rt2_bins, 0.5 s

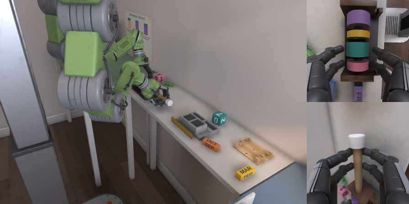R 475 79 45, 71 -2 -71, -71 -2 -71, 15, tips 18 -16 146, 18 15 145, -18 15 145, -18 -15 146. L 475 296 53, 0 -34 -94, -100 0 0, 58, tips 18 37 146, 18 -37 146, -18 -37 147, -18 37 147. Base. Camera -68 -750 586, 44 75 -49, 87 -50 1

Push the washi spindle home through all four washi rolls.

0 128 170 126 131 128 128 254 128 128 128 128 128 128 128 128 128 128 128 128 128 128 128 128 128 128 186 128 120 127 128 139 126 128 139 126 128 117 126 128 128 128
